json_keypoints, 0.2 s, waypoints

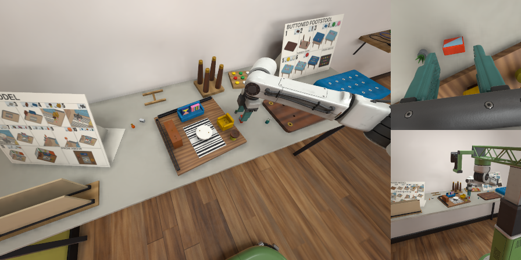R 817 -183 55, 0 0 -100, -97 25 0, 47. Base. Head -20 57. Camera 508 171 559, 51 -18 -84, -34 -94 0
{"arm": {"points": [816.7, -183.0, 175.2, 849.2, -191.2, 55.2, 784.4, -174.5, 55.2]}, "base": [0.0, 0.0, 0.000], "head": [-0.350, 1.002]}

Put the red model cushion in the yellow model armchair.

{"arm": {"points": [817.2, -183.6, 172.1, 849.6, -191.8, 52.1, 784.8, -175.0, 52.1]}}
